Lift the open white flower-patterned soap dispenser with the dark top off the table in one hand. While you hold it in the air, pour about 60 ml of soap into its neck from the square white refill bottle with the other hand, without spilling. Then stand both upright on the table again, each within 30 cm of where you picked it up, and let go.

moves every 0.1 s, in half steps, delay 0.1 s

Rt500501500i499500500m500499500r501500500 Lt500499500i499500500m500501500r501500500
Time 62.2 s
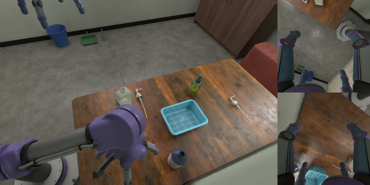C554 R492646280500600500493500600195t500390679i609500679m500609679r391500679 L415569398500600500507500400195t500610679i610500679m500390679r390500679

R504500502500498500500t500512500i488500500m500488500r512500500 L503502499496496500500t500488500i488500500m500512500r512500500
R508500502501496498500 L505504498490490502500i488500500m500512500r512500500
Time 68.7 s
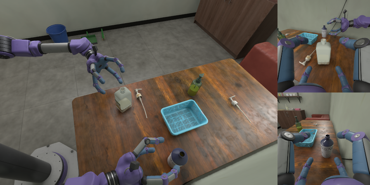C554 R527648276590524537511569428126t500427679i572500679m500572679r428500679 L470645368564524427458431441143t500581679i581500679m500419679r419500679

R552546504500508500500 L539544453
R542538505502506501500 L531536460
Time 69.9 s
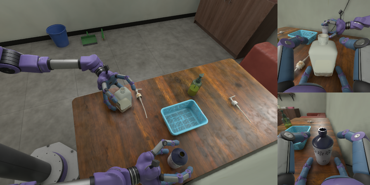C554 R542662279591524532507569428126t500427679i572500679m500572679r428500679 L482658353566524428459432440143t500581679i581500679m500419679r419500679

hold
Rt500505500i495500500m500495500r505500500 Lt500494500i495500500m500505500r505500500
R502502501t500512500i488500500m500488500r512500500 L500502500t500486500i488500500m500513500r512500500
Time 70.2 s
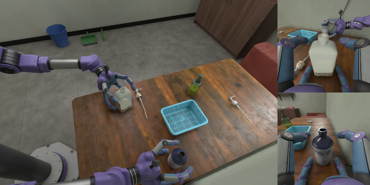C554 R542662279591524532507569428124t500428679i572500679m500572679r429500679 L482658353566524429459432439140t500580679i580500679m500420679r420500679

R502504501t500512500i488500500m500488500r512500500 L499504502500502500500t500488500i488500500r512500500
R502506501t500512500i488500500m500488500r512500500 L501506503t500491500i488500500m500512500r512500500
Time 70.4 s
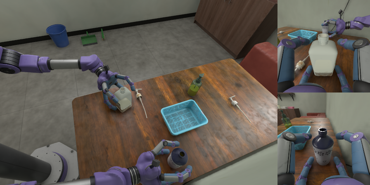C554 R542662279591524532507569428106t500438679i563500679m500563679r437500679 L482659353565524428459432440121t500570679i571500679m500429679r429500679

R499506502500502500500t500512500i488500500m500488500r512500500 L501504503t500489500i488500500m500512500r512500500
R501506503t500512500i488500500m500488500r512500500 L499504502500502500500t500489500i488500500m500512500r512500500
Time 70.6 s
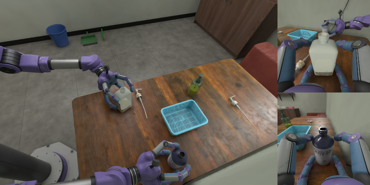C554 R542663279592524532507569428092t500444679i557500679m500556679r444500679 L482659354565524428459432440110t500565679i564500679m500435679r435500679

R501506503t500499500i501500500m500488500r512500500 L499506502i488500500m500499500r499500500
R502506501t500501499i498499499m500499500r504500500 L501506503t500498499i496501499m499504499r503499499
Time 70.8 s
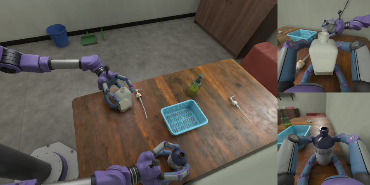C554 R542663279592524531507569428086t500446680i556501680m501552679r449499679 L482659354564524427458432440106t500562680i562499679m501437679r437501679

R500506500t500506498i493499498m499496498r503501498 L498508504500502500500t500497499i496502499m499507499r506498499
Rt500508498i491499498r503502498 Lm498507499
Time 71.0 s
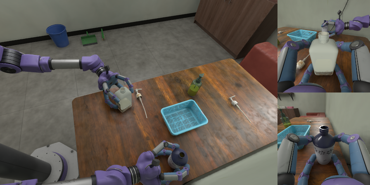C554 R543663279592524532507569428086t500446679i556501679m502551679r450498679 L482660354564524427458432441106t500563679i562499679m501438679r437501678

R500504500m497496499 L499506502t500496499m498505500
Rm497496499r503503499 Li495502499m497504500r504496500
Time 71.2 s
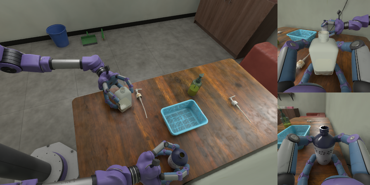C554 R543663279592524532507569428085t500447679i555501679m502551678r450498678 L482660354564524427457432441105t500563679i562499679m502439679r438502679

R500504500500500500500t500505499
Ri492498498
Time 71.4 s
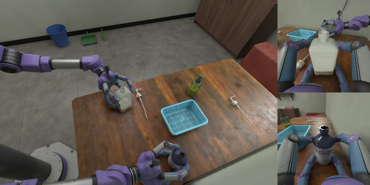C554 R543663279592524532507569428084t500447679i555501679m502551678r450499678 L482660354564524427458432441105t500563679i562500679m502439679r438502679

hold
Lm496504499r504495499
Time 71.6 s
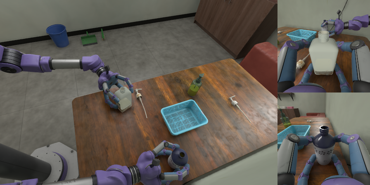C554 R543663279592524532507569428084t500447679i555501679m502551678r450499678 L482660354564524427458432441105t500563679i562500679m502439679r438502679

hold
hold
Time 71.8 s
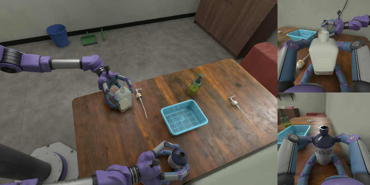C554 R543663279592524532507569428084t500447679i555501679m502551678r450499678 L482660354564524427458432441105t500563679i562500679m502439679r438502679

R497502501t500507499i490497498m496494499r505503499 L499496502t500494499i493503499m495505499r505495499
Rt500510498i485497497m496489498r510503498 L500486500t500491498i487503497m495511498r511494498
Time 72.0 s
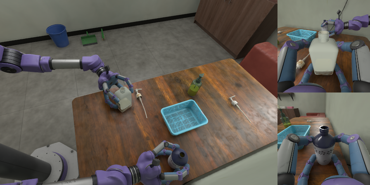C554 R543663279592524532507569428084t500447679i555501679m502551678r450499678 L482660354564524427458432441104t500562679i562499679m502438679r438502678

R499498502t500512497i483497496m496487497r512503497 L503468499502500501500t500489498i485504497m495514498r514495498
R499496502m496486496 L510454498504502500500m496515497
